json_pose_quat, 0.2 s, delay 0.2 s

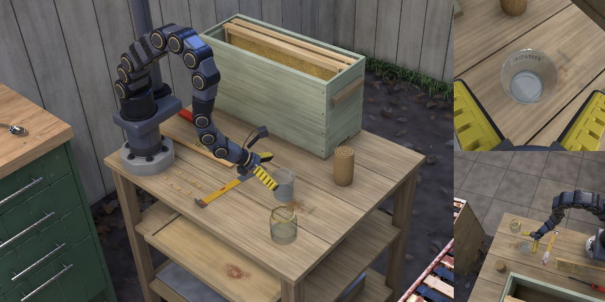R 418 115 89, 55 58 -60, 73 -69 1, 88. Camera 1282 -848 1178, -58 54 -61, 72 69 -8
{"arm": {"position": [0.418, 0.115, 0.089], "rotation": [0.172, -0.821, -0.357, -0.411], "gripper": 0.088}}

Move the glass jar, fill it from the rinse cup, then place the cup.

{"arm": {"position": [0.411, 0.107, 0.140], "rotation": [0.164, -0.832, -0.360, -0.389]}}
